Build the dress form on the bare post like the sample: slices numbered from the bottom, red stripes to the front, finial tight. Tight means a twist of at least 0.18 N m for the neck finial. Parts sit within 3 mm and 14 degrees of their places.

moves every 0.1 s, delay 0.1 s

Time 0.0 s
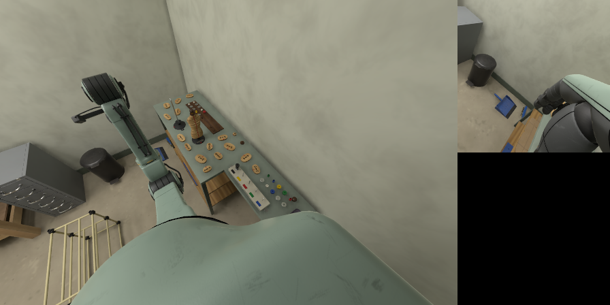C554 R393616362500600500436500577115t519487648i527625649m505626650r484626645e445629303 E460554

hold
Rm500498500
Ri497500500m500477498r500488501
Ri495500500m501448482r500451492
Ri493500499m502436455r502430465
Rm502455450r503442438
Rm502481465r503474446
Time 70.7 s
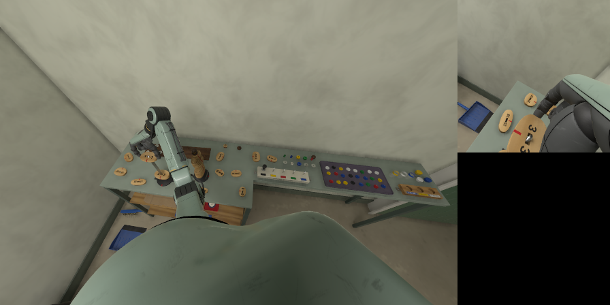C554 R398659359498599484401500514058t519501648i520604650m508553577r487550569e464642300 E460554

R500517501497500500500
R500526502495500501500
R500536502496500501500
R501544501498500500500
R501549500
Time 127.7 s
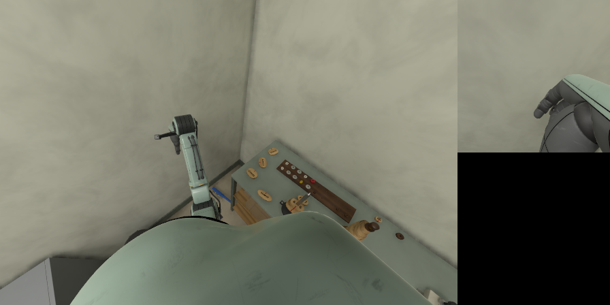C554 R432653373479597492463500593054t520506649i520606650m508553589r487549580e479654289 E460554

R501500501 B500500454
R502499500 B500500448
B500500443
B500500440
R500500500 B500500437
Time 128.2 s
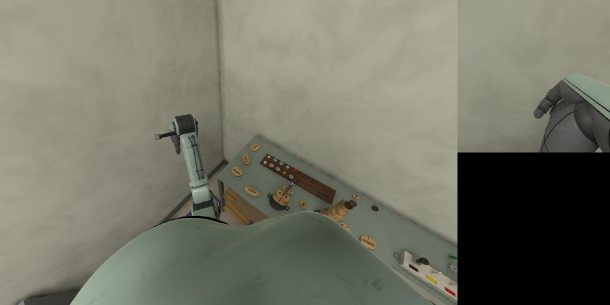C554 R432653373479597492463500593054t520506649i520606650m508553589r487549580e480653289 E460554

B500500435
B500500435
B500500437
B500500440
B500500443
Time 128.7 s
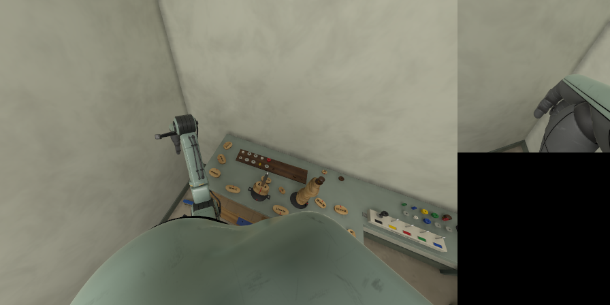C554 R432653373479597492463500593054t520506649i520606650m508553589r487549580e480653289 E460554

B500500448
B500500455
B500500462
R499500499 B500500469
B500500478
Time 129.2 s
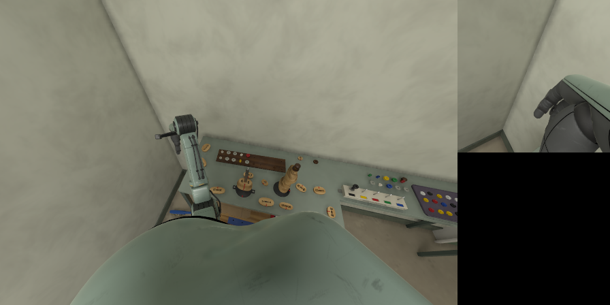C554 R432653373479597492463500593054t520506649i520606650m508553589r487549580e479653288 E460554

B500500487
R498500499
hold
hold
hold
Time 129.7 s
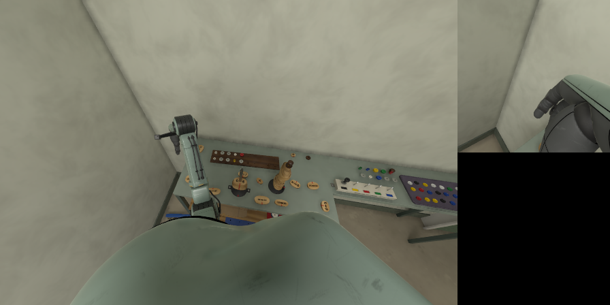C554 R432653373479597492463500593054t520506649i520606650m508553589r487549580e479654288 E460554

hold
R509504499500498500500
R520510498500495500500
R533517497500491500500
R544522496500489499500
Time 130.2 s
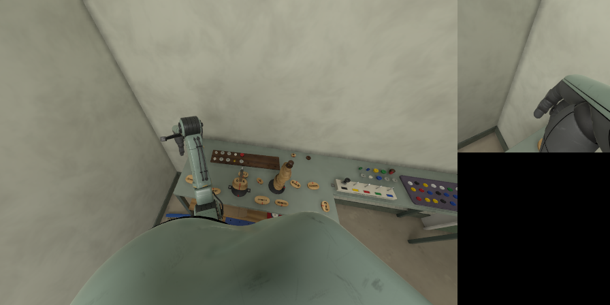C554 R440658372480598491456500590054t520506649i520606650m508553589r487549580e484655286 E460554

R550524496500488499500
R552525496500487499500
R553526496500486499500
R553526495500486499500
R552526495501486499500
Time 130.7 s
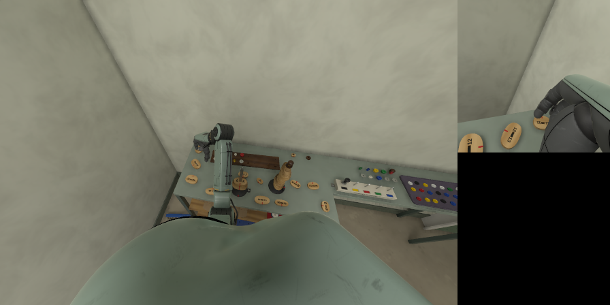C554 R469671370484598487435500576054t520506649i520606650m508553589r487549580e496658282 E460554

R552526495501487499500
R552526495500487499500
R551527495500486499500
R551529496501485498500
R549531498501484498500
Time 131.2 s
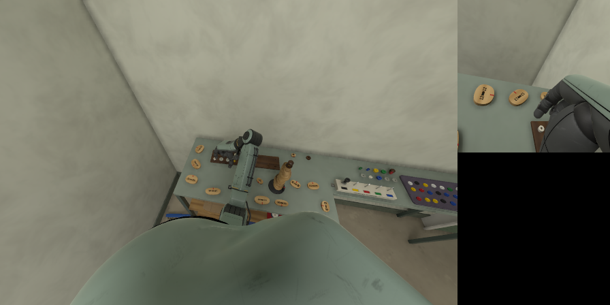C554 R497687367489598485417499556054t520506649i520606650m508553589r487549580e507655285 E460554

R544532500500484498500
R539531503501484499500
R533528504501484499500
R527525505501486498500
R523523505501487498500
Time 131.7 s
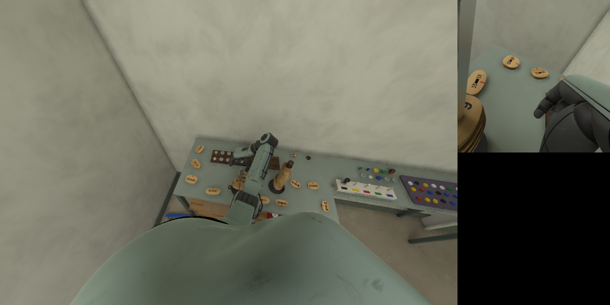C554 R518703369494598483404499529054t520506649i520606650m508553589r487549580e518647296 E460554

R520521504501488499500
R516517504501490499500
R510510502501494499500
R504503501
hold
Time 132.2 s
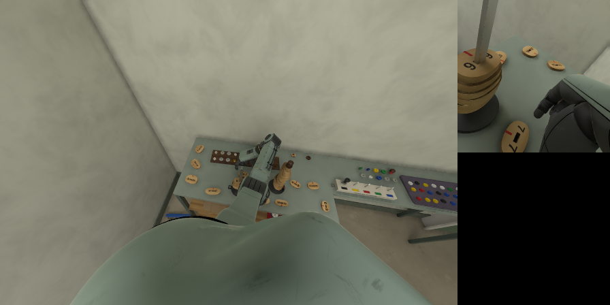C554 R525711370497599484401500514054t520506649i520606650m508553589r487549580e523638304 E460554

hold
R499501499
R497505497t500501500i500499500
R496509494t500505500i500495500m500500498r500500498
R495514493500500501500t500501500i500499500m500500501r500499500
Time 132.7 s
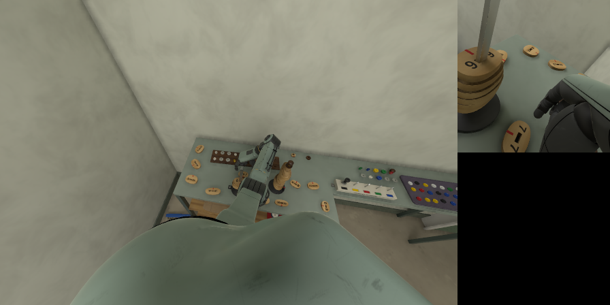C554 R524713369498599484401500515051t520508649i520604650m508553589r487549579e522640302 E460554

R496518495t500502500i500498500m500500501
R498516497500500501500t500499500i500501500r500500501
R500511499500500501500
R500508499500500501500t499500500
Rt498499500
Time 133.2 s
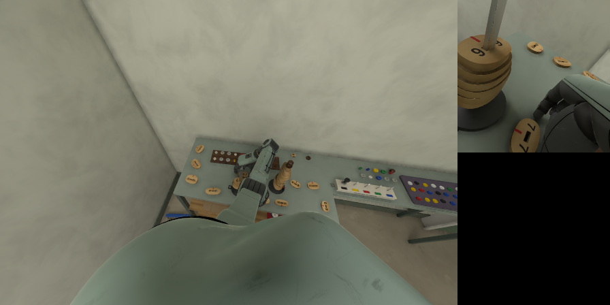C554 R524718369497599484401499514049t521509649i520603650m508553590r487548580e522639304 E460554

hold
Rt497499500
Rt498502500i500499500
Rt498506500i500495500
R500508498500499503500t498510500i499492500
Rt498513500i499489500
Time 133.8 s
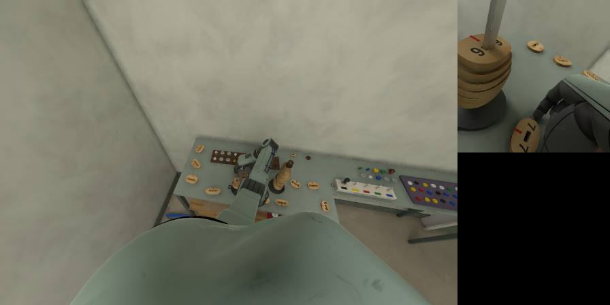C554 R524718369498599484401500514048t521510648i520602650m508553590r487548580e522639304 E460554

Rt498513500i500489500
Rt498505500i501498500
Rt498510500i501495500m500500497r500500497
Rt498511499i501494499m500499496r500500496
R498508498
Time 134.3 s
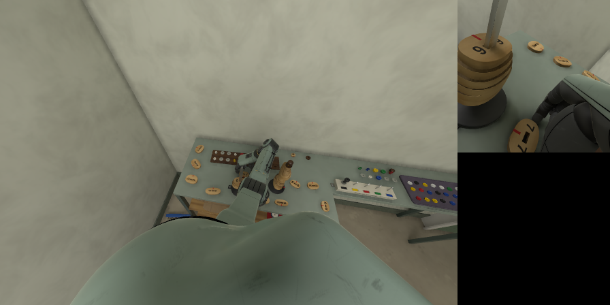C554 R524718369497599485401500514042t522512649i520593650m508553588r487549578e522639304 E460554

R498507498m500500496r500500497
R497506498t497512500i500496500m500500496r500500497
R497504498
Rt498512500m500500496r500501497
R498503499
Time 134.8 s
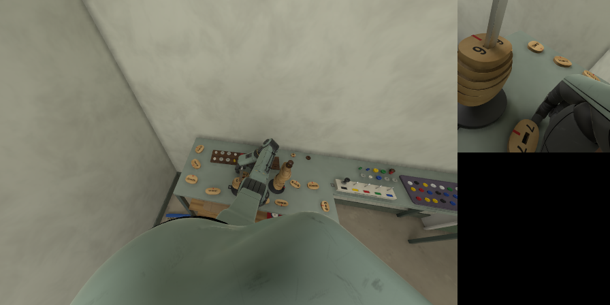C554 R524718368497599484401500514040t521513649i520591650m508552582r487549573e522639303 E460554

R498502499500500502500i501495499m500500496r500501497
R498500499499500501500
R498497498499500500500i501494499m500501498r500501498
R498495499
R499494499500500500500
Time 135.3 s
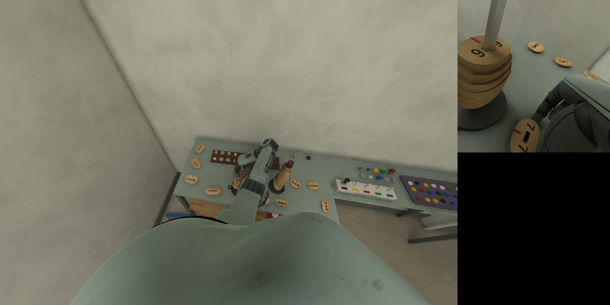C554 R523717367498599483401500514038t520515649i520593650m508553577r487550569e522641302 E460554

R501494500t501508499m500501499r500501499
R501495500
hold
R500499500
hold
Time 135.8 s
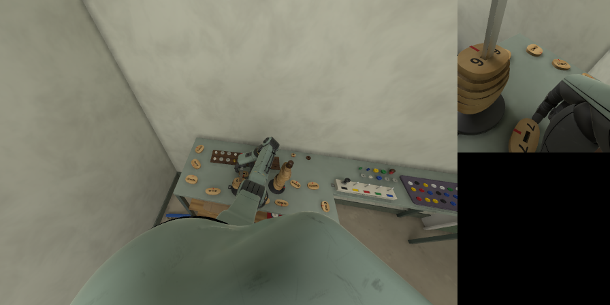C554 R524715368498599483401500514039t520516649i520593650m508554576r487551568e521641302 E460554

Rt502508500i500493500
R499499501
R498493505500498500500
R495487510500495500500
R489484518500491500500
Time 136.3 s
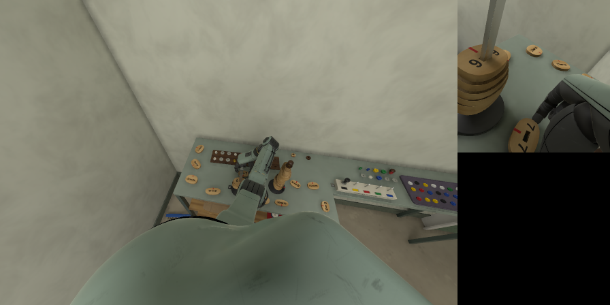C554 R523713369498599484401500512038t522516649i519594650m508554576r487551568e521639304 E460554

R480485525500488500500
R467487526500486500500
R454491523500486500500
R446495515500488500500
R444498508501491500500
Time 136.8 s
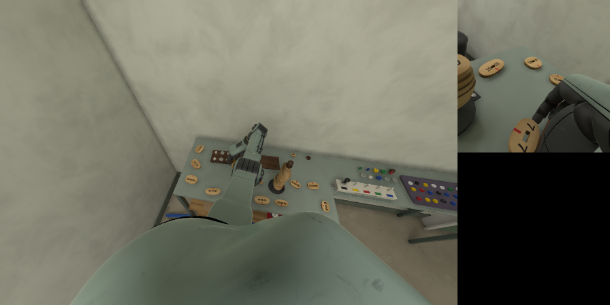C554 R506706381502599483401500488038t522516649i519594650m508554576r487551568e512622321 E460554

R443502501501495500500
R445504496
R455505491500503500500
R465506487500506501500
R471507484500508501500
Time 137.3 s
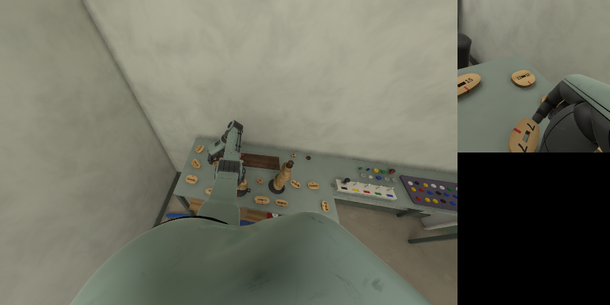C554 R478708380504599484401501484038t522516649i519594650m508554576r487551568e499635314 E460554

R476508481500511501500
R481510477500514501500
R485512477500513501500
R492513485500508500500
R497514493500504500500
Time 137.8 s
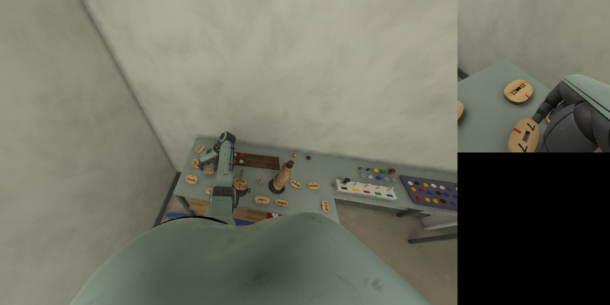C554 R467713369499599484400500505038t522516649i519594650m508554576r487551568e495650296 E460554

R499514498
R500511500
R500505500
Rt499507499
hold
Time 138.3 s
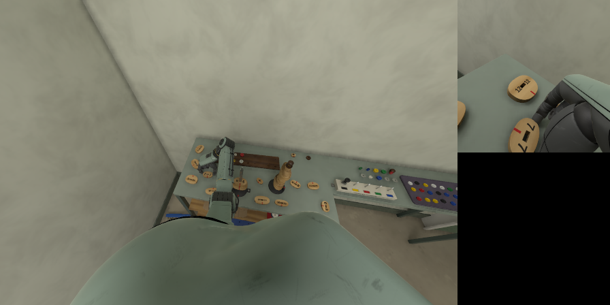C554 R466718368499599484400500507038t522516649i519594650m508554576r487551568e495651295 E460554

hold
Rt500505500i501496500
Rt500501500i500499500
Rt501500500i500501500
R500499500t501499500
R500493500i500501500
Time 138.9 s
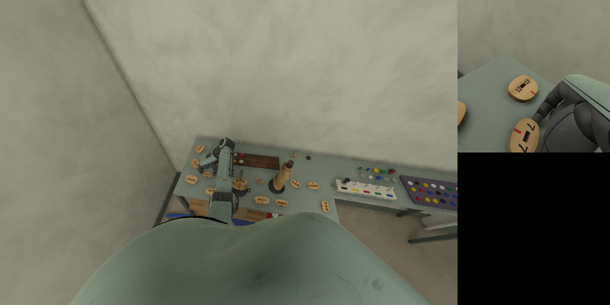C554 R466718368499599484400500507040t521515649i519595650m508554576r487551568e495651295 E460554

R500485501t500499500i500501500
R500483500t500496500i500504500
R500485500t499493500i500509500m500499505r500498504
R500491500t498493500i500509500m500500507r500497507
Rt498497500m500500507r500497508
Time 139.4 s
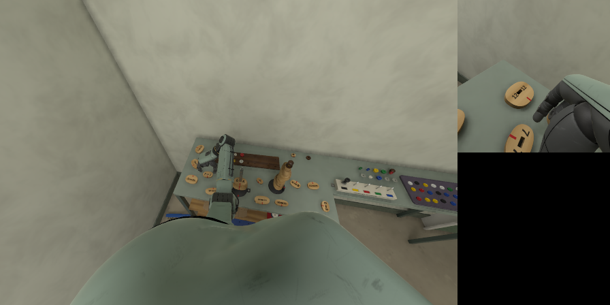C554 R466711368499599484400500507049t521509649i519602650m508553579r487550571e495651294 E460554

Ri501502500m500500507r500499506
Rm500499506r500500504
hold
Rt500498500i500503500
Rt500492501i500509500
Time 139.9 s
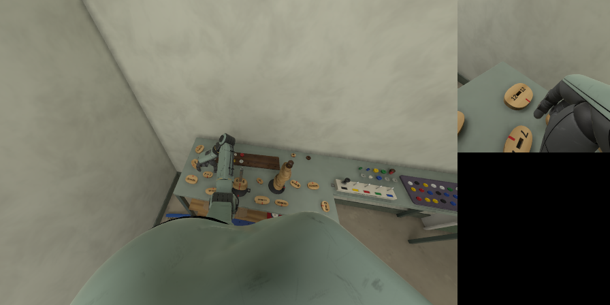C554 R466711368499599484400500507052t520507649i520605650m508552589r487548579e495651294 E460554

Rt500485500i500514500m500500501r500500501
Rt500483499i500513499
Rt500488498i500510498
hold
hold
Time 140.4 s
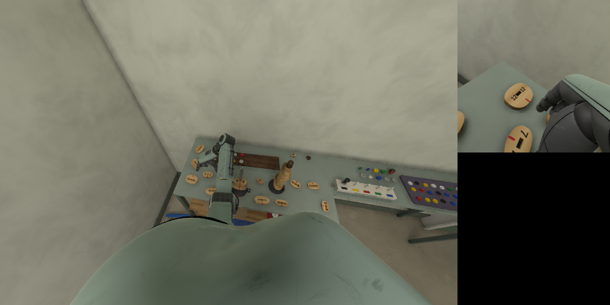C554 R466711368499599484400500507081t519487648i519623649m508552590r487548580e495651294 E460554

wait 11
R500500500500501500500t500504501i500499500
R499500499500507500500t500508501i500496501
R498500499499513500500t500511501i500494501
R497500498499520501500t500511500i500494499
R497500498499526501500t500510500i500494499
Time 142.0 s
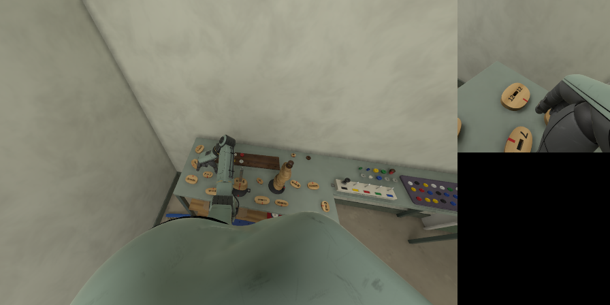C554 R465711368497598483402500521067t520497649i520614652m508552590r487548580e495655288 E460554

R498502497499530501500t500510500
R499502498499530501500t500509499i500495499
R501503498499530501500t500510494i500493500
R504503498499530500500t501510487i500490495
R506504497499530501500t500503495i500490490
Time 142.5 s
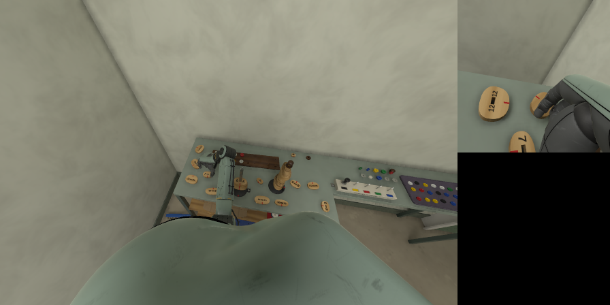C554 R465712367486598485429500570045t520514645i520604650m508552590r487548580e494662270 E460554

R507504497500530501500i500495493
R507504496500530501500t500501497i501497492
R507504496500530501500t501506494i500503506m500500499r500500499
R507505496500530501500t501508494i500503510m500500496r500500497
R506505496500528501500t500500498i500499498m500500501r500500501
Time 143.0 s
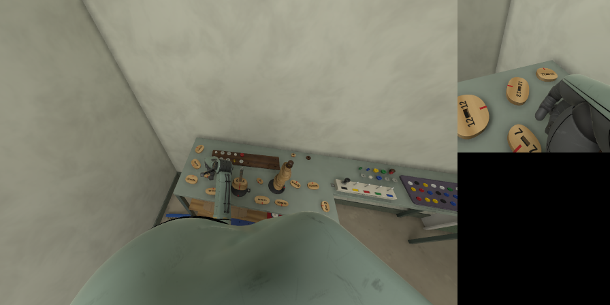C554 R469713366477597495479500598036t521520636i520598645m508552589r487548579e493666253 E460554

R505503497500521501500t499499501i500496496m500500501r500500501
R503502498500514500500t499501501i500495496m500500499r500500499
R502501499500507500500t500504500i500496500m500500496r500500496
Rt500503499i500496499
Rm500500496r500500496
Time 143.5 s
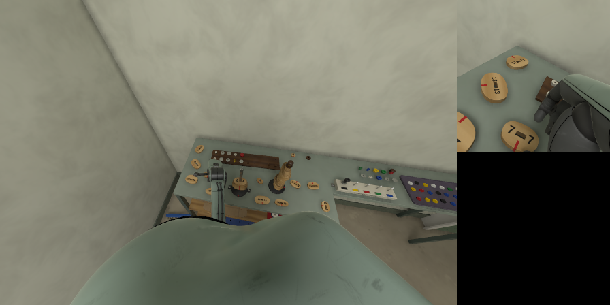C554 R471715365475597502508500600030t521523636i520592643m508552586r487548577e493667247 E460554

Rm500500496r500500497
R499502500t500496499i500505498m500500505r500500505
R495508501t501498495i501502492r500500506
R491515503500501500500t501499496i501500492
R493518503t500499500i500501500
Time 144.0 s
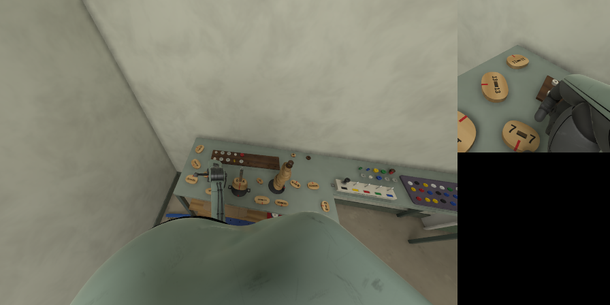C554 R469717365475597502508500600032t521521632i521592637m508552589r487548579e492667248 E460554

R497517501t500503499i500498501m500500499r500500499
R499510500t500500501i500499499m500501500r499500500
R500506498t500502500i500497498m500500499r500500499
Rt500504500i501495498m500500496r500500496
Rt500504500
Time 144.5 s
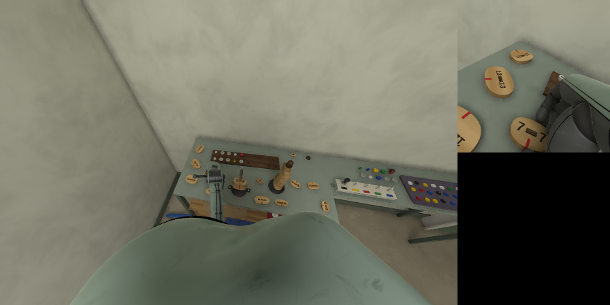C554 R468722366476597503509499600030t521523632i521591634m508553589r486548579e492667248 E460554

Rt500503500m500500496r500500496
R499505500t500502499i500498499m500500496r500500497
R499506500m500500496r500500497
Rt500502499i500499499m500500496r500501497
R500505499t501506497i501496497m500500496r500501497
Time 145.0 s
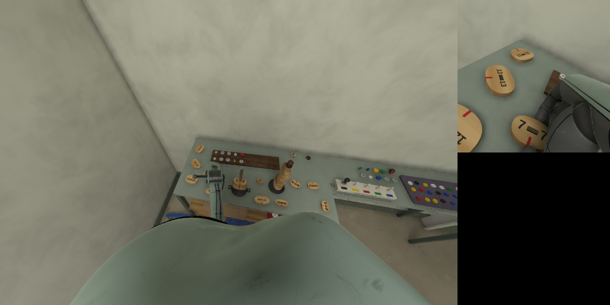C554 R467723366476597502509500600024t522526630i522586632m508553581r486548573e492667249 E460554

R500505499t501507497i501494497r500501497
Rm500500497r500501497
hold
R500502499m500501498r500502498
hold
R500500499
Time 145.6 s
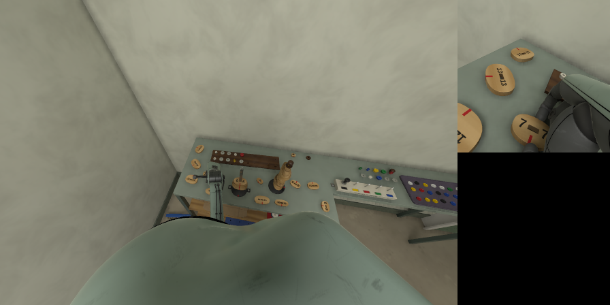C554 R468723366476597502509500600022t522528628i522585630m508554576r486552567e492667248 E460554

R500492499
R502482498t500504499i501496499
R509470496t500502500i501497499m500500501r500500501
R517462492500501500500i500498500m500500503r500499503
R524456489500502500500m500499504
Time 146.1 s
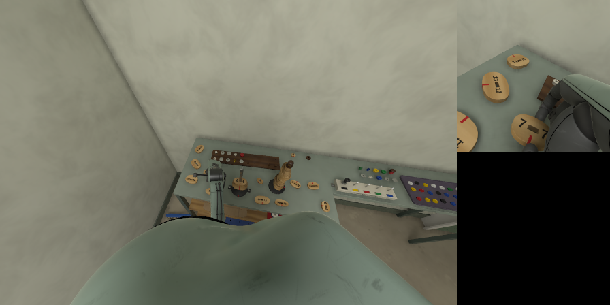C554 R472711364476597503510500600022t522528629i523585630m508554577r486551568e493667246 E460554

R528452488499502500500i500497499r500499503
R529451487499502500500t500503499i501496498m500500501r500500501
R530450487499502499500t500504499i501495498m500500499r500500499
R530450487499502499500t500505499m500501497
R529449487499502500500r500501498
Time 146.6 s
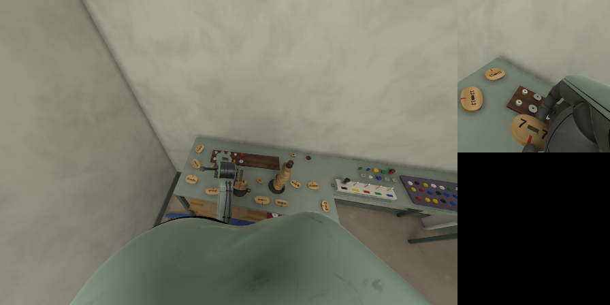C554 R487684357476597504514499599022t522528629i523585630m508553579r486551570e494667247 E460554

R528449487499502500500m500501498r500501498
R528449487499502500500
R530451486499502500500m500500499
R533455484499502500500
R537468480
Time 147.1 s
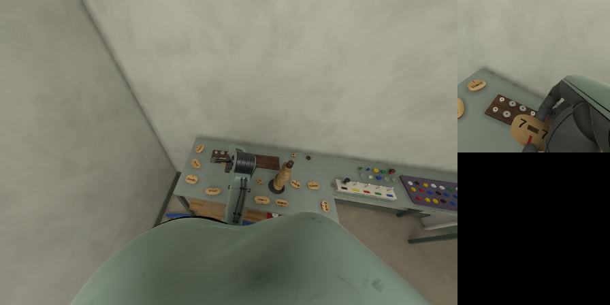C554 R503658349476597505518499598022t522528629i523585630m508554576r486552568e499665258 E460554

R539484479499501499500
R531497483
R520504489
R510504495
hold
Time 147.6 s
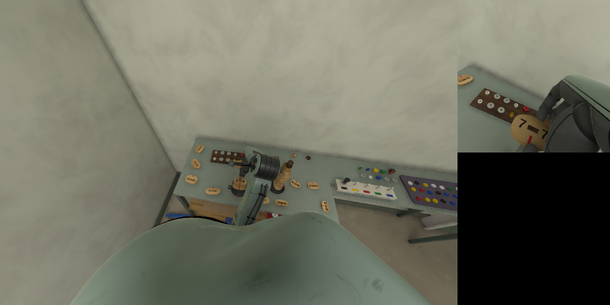C554 R517655342476597505519500598022t522528629i523585630m508554576r486552568e503665258 E460554

R501500500t500503499i500497500
Rt500502499i500498500m500500502r500499501
Rm500499503r500499503
Rm500499504
R499502500m500499503r500499503
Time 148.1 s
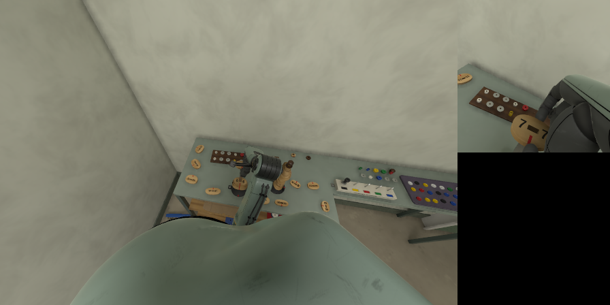C554 R517655342477597504519500598022t522528629i522585631m508553579r486551570e503665258 E460554

R498506501
R498508501
R499507500
R499505499
R499503498
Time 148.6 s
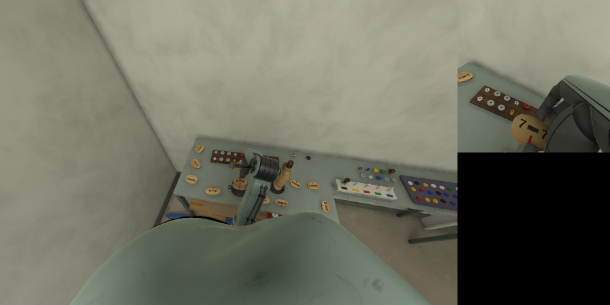C554 R517658342477597504519500598022t522528628i522585631m508553581r487550572e502665256 E460554

R500503498
R501506498
R501508499
R502509499m500500501r500500501
R502508500
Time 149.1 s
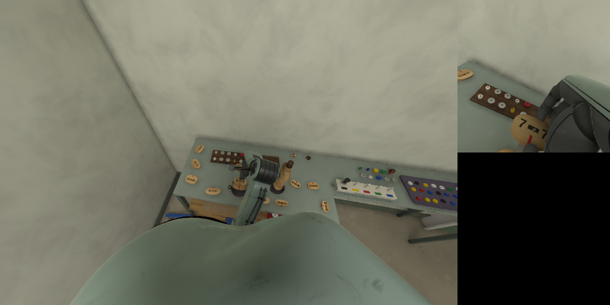C554 R517662341477597504519500598022t522528628i522586631m508553581r487550572e500666253 E460554

R501505502
R500504503
R500506501
R500513500500501501500
R500522499501501503500
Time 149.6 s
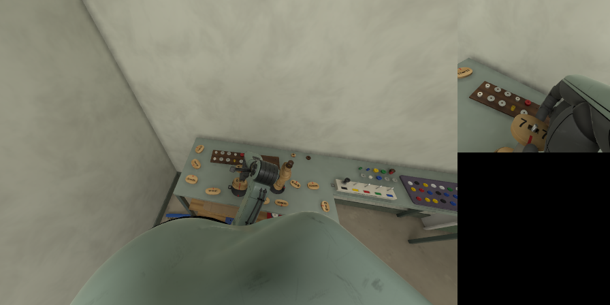C554 R518666342476597504519500598022t522528628i522585631m508553582r486550573e499666250 E460554

R500531499501500503500
R500540499501500502500i501497499m500500499r500500499
R500543499t501503500i501496499m500500498r500500498
R500542499500500501500t501504499m500501497r500501497
R500535500i500495498m500501497r500501497
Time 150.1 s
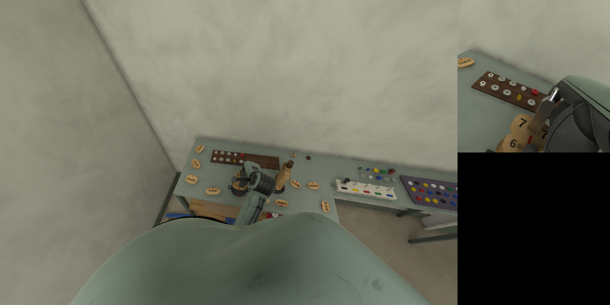C554 R517687342472596505519501598022t522528629i523585631m508553580r486550571e493667240 E460554

R500525500t500505499m500501497
R500516500r500501498
R500510500t500504499m500500498
R500507499t500502499i500498499m501500500
Rt500502500m500499502r500499502
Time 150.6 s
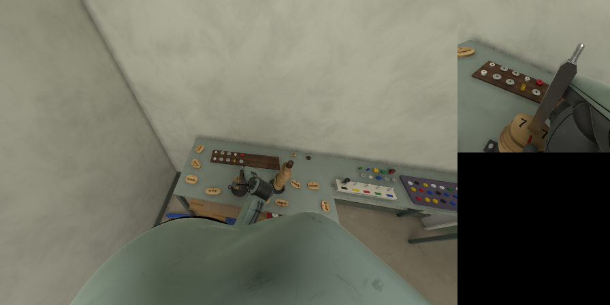C554 R517696341472596505519500598022t522528629i522585630m508554576r486552568e492667237 E460554

Ri500498500m500499504r500499503
Rr500499503
Rt500503499i500496499
Rt500502500i500498500m500500499r500500499
Rt500501500i500500499
R500500500t500499500i500501500
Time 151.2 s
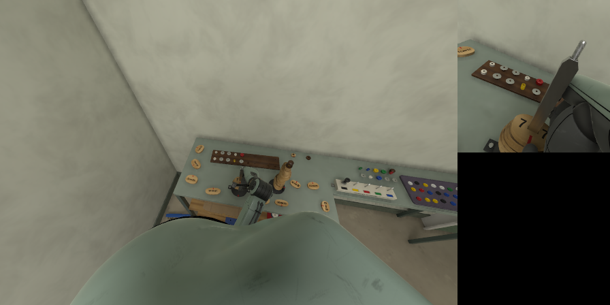C554 R518696341472596505519500598022t522528629i522585630m508553579r486551570e491667236 E460554

R500499500i500501500
R502494500t500498500i500501500
R505488499i500501500
R511486494500504500500t499495502i499505503r500500501
R520489486500509499500t497494505i498506506m500500505r500499505
